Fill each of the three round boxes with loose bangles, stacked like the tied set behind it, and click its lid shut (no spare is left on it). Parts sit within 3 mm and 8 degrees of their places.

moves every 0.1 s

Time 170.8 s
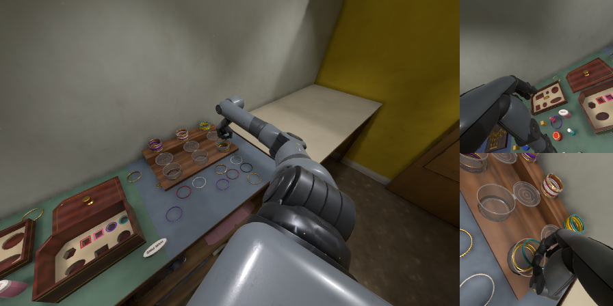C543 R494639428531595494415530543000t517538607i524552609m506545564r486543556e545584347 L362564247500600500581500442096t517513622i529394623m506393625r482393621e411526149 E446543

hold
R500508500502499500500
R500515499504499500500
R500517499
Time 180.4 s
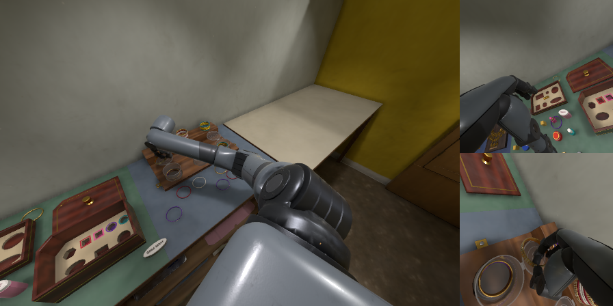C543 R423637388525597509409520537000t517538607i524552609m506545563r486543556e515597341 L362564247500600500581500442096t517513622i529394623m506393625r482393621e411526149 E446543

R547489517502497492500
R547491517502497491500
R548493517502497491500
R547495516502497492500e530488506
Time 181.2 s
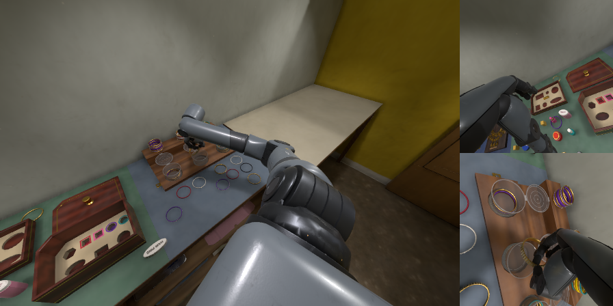C543 R461634402544588518413537531000t517538607i524552609m506545563r486543556e538590345 L362564247500600500581500442096t517513622i529394623m506393625r482393621e410526149 E446543

R509508503
R503502501500500499500
R500500500500500499500
hold
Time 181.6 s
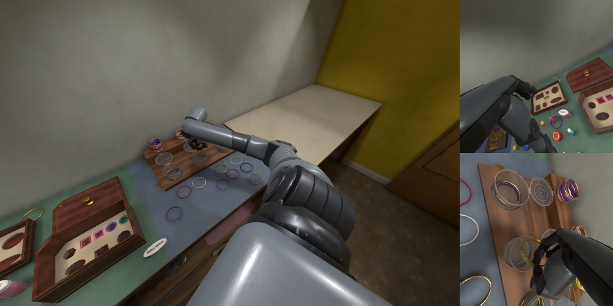C543 R464636403546587519413539531000t517538607i524552609m506545563r486543556e540591345 L362564247500600500581500442096t517513622i529394623m506393625r482393621e411526149 E446543

R500501500501500500500
R500507500503499500500
R500515501504498500500
R500520500504498501500
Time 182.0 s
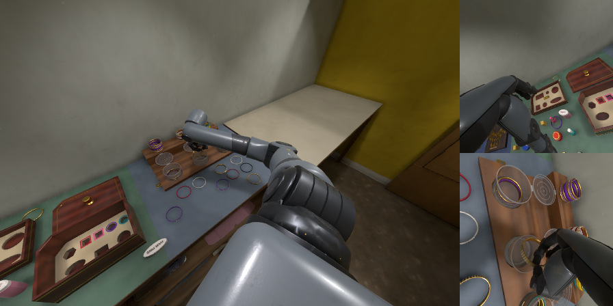C543 R463639404546586522413538531000t517538607i524552609m506545563r486543556e540592344 L362564247500600500581500442096t517513622i529394623m506393625r482393621e411526149 E446543

R500520500503499501500
R500518500
R500515500
R500512500
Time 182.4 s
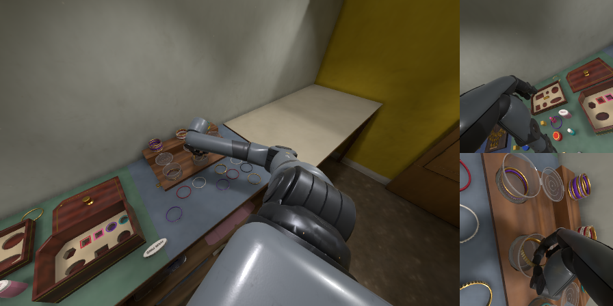C543 R463647404545586525412537531000t517538607i524552609m506545563r486543556e541594342 L362564247500600500581500442096t517513622i529394623m506393625r482393621e411526148 E446543

R499508500
R500504500
Rt501503499i500496498
Rt501501499i500499499
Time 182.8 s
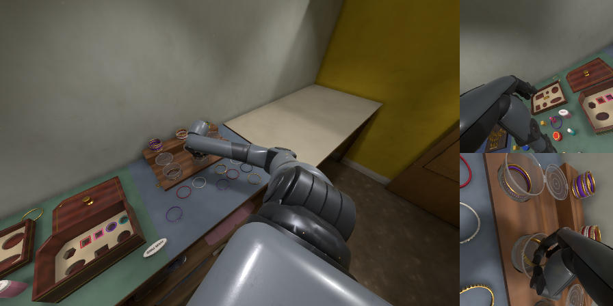C543 R463649404545586525412537531000t517538607i524552609m506545563r486543556e540595342 L362564247500600500581500442096t517513622i529394623m506393625r482393621e411526149 E446543

Rt500499500i500501500
R500499500t500498500i500502500
Rt500498500i500502500
Rt500497500i500502500
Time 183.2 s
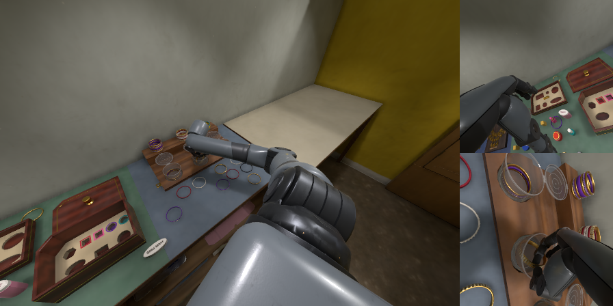C543 R463649404545586525412537531000t517536607i525554609m506545563r486543556e540595342 L362564247500600500581500442096t517513622i529394623m506393625r482393621e411526149 E446543

Rt500495500i500506500m500500502r500499502
Rt501497500i501506500m500500506r500499505
Rm500498507r500498506
Rm500499507r500498506
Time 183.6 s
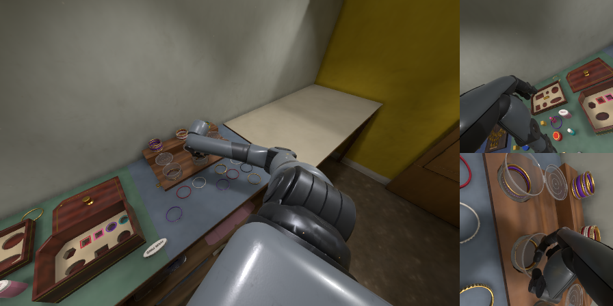C543 R463649404545586525412537531003t517532607i525560609m506544568r487541561e540595342 L362564247500600500581500442096t517513622i529394623m506393625r482393621e411526149 E446543

Ri500501500m500500506r500499505
R500498500t500499501i500501500r500500504
R500497500i500502500
R500495500m500500501
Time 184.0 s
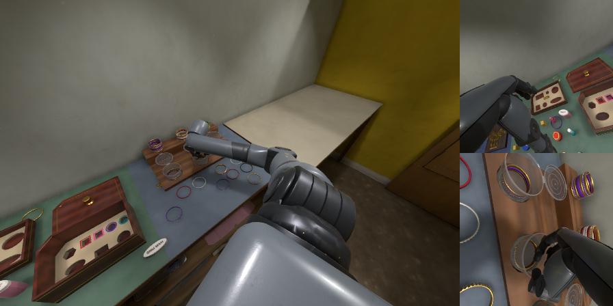C543 R463648404545586525412536531004t517532607i525561609m506544574r487540566e541595342 L362564247500600500581500442096t517513622i529394623m506393625r482393621e411526149 E446543

R500495499i500501501
hold
Ri500499500
hold
hold
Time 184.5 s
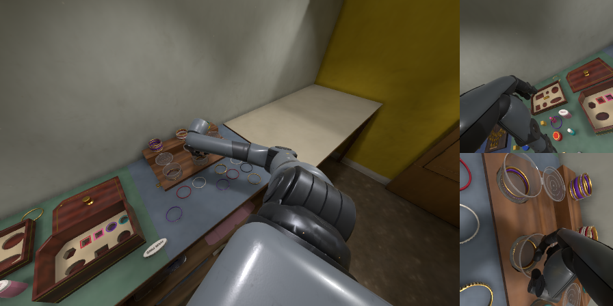C543 R463647404545586525412536531005t517531608i525561609m506544575r487540567e541595342 L362564247500600500581500442096t517513622i529394623m506393625r482393621e411526149 E446543

R500496500
R501491500
R508486496500500501500
R518485491498500502500
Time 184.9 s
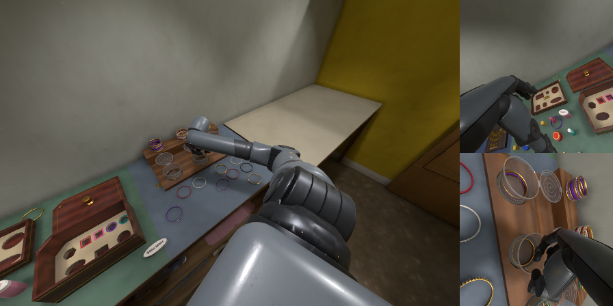C543 R466643402544586525412536531005t517531608i525561609m506544575r487540567e543593342 L362564247500600500581500442096t517513622i529394623m506393625r482393621e411526148 E446543

R532493486495499507500
R543502482493498511500
R548509479492498513500
R548512479492499514500
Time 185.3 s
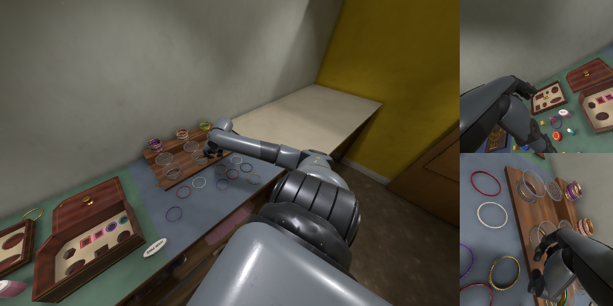C543 R483644394528595516406523526005t517531608i525561609m506544575r487540567e563591334 L362564247500600500581500442096t517513622i529394623m506393625r482393621e410526148 E446543

R548515480492499514500
R547516481492498513500
R544516482492498512500
R540516484493499511500
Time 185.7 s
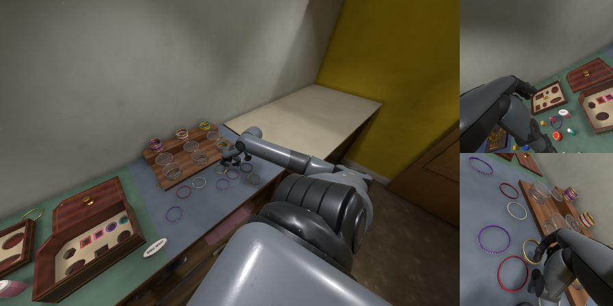C543 R503651386508599506403507522005t517531608i525561609m506544575r487540567e581591318 L362564247500600500581500442096t517513622i529394623m506393625r482393621e411526149 E446543

R532513488494499509500
R523510491496499506500
R512505495498500503500
hold
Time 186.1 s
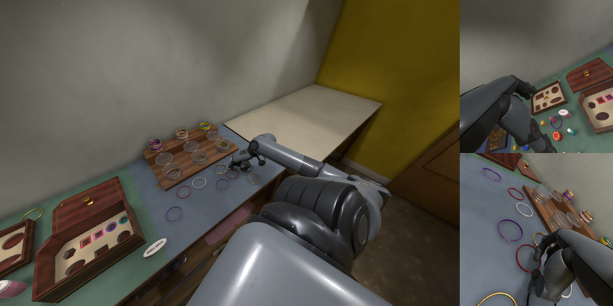C543 R511655383500600501402500521005t517531608i525561609m506544575r487540567e586592309 L362564247500600500581500442096t517513622i529394623m506393625r482393621e411526149 E446543

R500500500499500500500
hold
hold
R500502500
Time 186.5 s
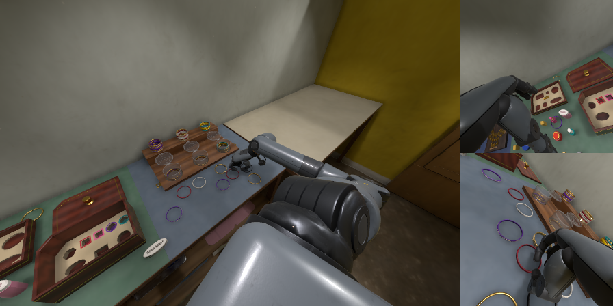C543 R511655383500600500402500521005t517531608i525561609m506544575r487540567e586592309 L362564247500600500581500442096t517513622i529394623m506393625r482393621e411526149 E446543

R501509501
R501517501
R501518501
R501516501
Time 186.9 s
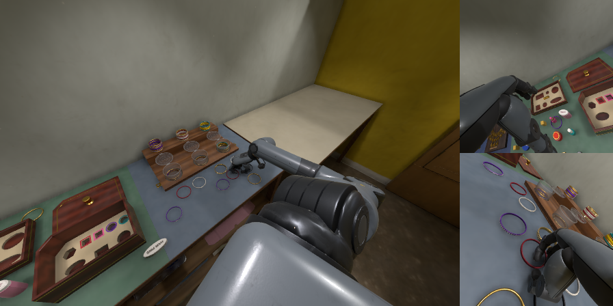C543 R511661383500600500402500521005t517531608i525561609m506544575r487540567e585594309 L362564247500600500581500442096t517513622i529394623m506393625r482393621e411526148 E446543

R500510500
R500506500t500503500i500497500
R500504499t500504500i500495500
R500503499
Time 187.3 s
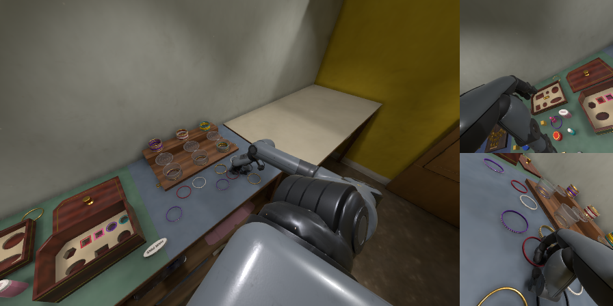C543 R511663384500600500402500521000t517534607i525557609m506544575r487540567e584595310 L362564247500600500581500442096t517513622i529394623m506393625r482393621e411526149 E446543

R500502499t500503500i500495500
Ri500496500
Rt500502500i500496500
Rt500503501i500496501
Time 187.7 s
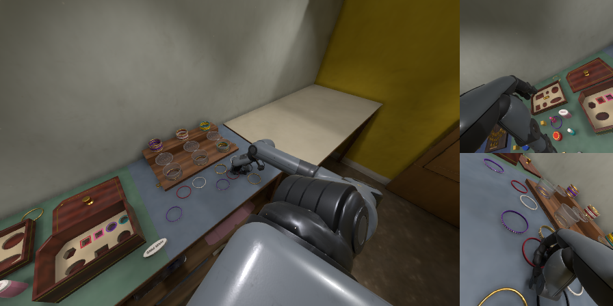C543 R511663383500600500402500521000t517536607i524553608m506544575r487540567e584595310 L362564247500600500581500442096t517513622i529394623m506393625r482393621e411526149 E446543

R501501500t500503501
Rt500499500i500500499
Rt500501499i500498498m500500499r500500499
Rt501504497i500496496m500500497r500500497
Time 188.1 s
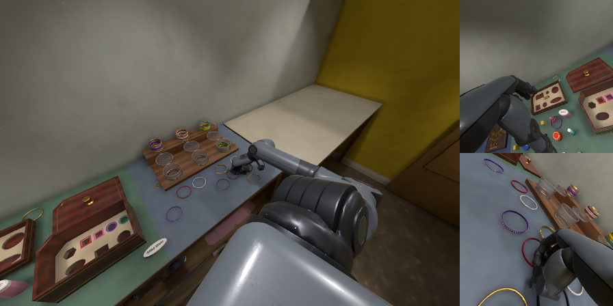C543 R511663383500600500402500521000t517537607i524552608m506544574r487540566e584595310 L362564247500600500581500442096t517513622i529394623m506393625r482393621e411526149 E446543

hold
Ri500495498m500500497r500500497
Rm500500497r500500497
R500502500m500500497r500500497
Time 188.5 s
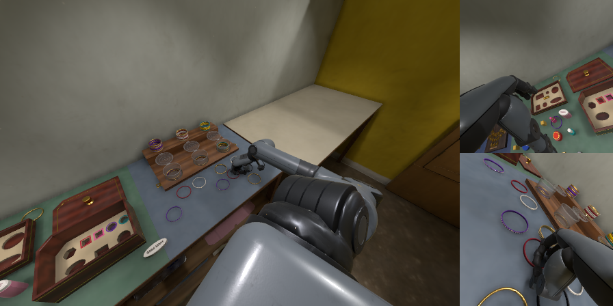C543 R511663383500600500402500521000t517537607i524551608m506544570r487541562e584595310 L362564247500600500581500442096t517513622i529394623m506393625r482393621e411526149 E446543

hold
Rm500500497r500500497
hold
hold
R500492500m500500497r500501498
